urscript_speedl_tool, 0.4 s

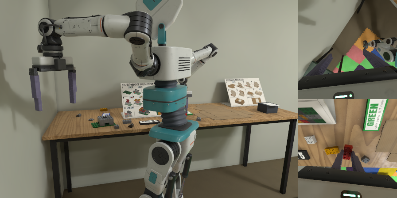R 279 423 1570, 3 97 -26, 99 0 10, 31. L -330 165 726, 0 100 0, 51 0 86, 128. Base. Camera 1257, 0 20 98, 100 -1 0

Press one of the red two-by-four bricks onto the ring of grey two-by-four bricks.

speedl(in_tool([0.051, -0.244, -0.096, -0.19, 0.00, -0.71]), a=5) # right
rq_move(255) # right
speedl(in_tool([0.000, 0.000, 0.000, 0.00, 0.00, 0.00]), a=5) # left
rq_move(0) # left
set_base([0.000, 0.000, 0.000])
